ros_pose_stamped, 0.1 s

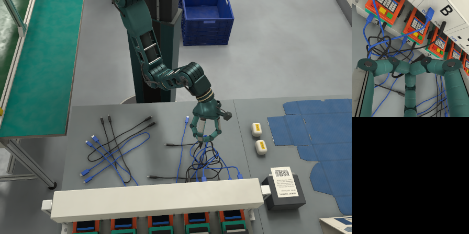R 370 392 190, 67 16 -72, 39 -90 17, 1, tips 0 -9 137, 6 4 135, -9 5 137. Base. Camera 838 427 1086, -50 -15 -85, -35 94 4
pose: {position: {x: 0.3702, y: 0.3921, z: 0.1902}, orientation: {x: 0.901, y: 0.221, z: 0.373, w: 0.005}}
gripper: {position: 0.0008}
thumb: {thumb_x: 0.0000, thumb_y: -0.0086, thumb_z: 0.1373}
index: {index_x: 0.0061, index_y: 0.0035, index_z: 0.1345}
middle: {middle_x: -0.0091, middle_y: 0.0052, middle_z: 0.1370}
base: {forward: 0.0000, left: 0.0000, turn_left: 0.000}

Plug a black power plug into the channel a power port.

pose: {position: {x: 0.3731, y: 0.4257, z: 0.1993}, orientation: {x: 0.874, y: 0.294, z: 0.388, w: -0.012}}
gripper: {position: 0.0000}
thumb: {thumb_x: 0.0000, thumb_y: 0.0014, thumb_z: 0.1302}
index: {index_x: -0.0008, index_y: -0.0004, index_z: 0.1293}
middle: {middle_x: 0.0018, middle_y: -0.0007, middle_z: 0.1286}
